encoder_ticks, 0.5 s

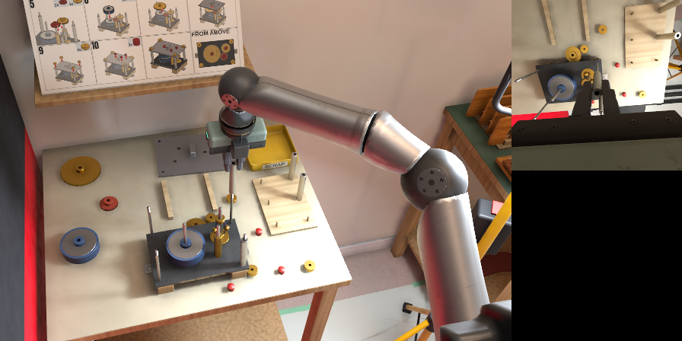R joints 6 48 60 67 -45 82 47, 623 249 244, 11 0 -99, 0 -100 0, 14. Torso joints 532. Base. Camera -133 447 1100, 63 -21 -74, -25 -97 6
2118,2591,2734,2808,1541,2977,2588,14,532,0,0,2048

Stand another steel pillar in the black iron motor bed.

2126,2602,2748,2823,1524,2969,2601,0,531,0,0,2048
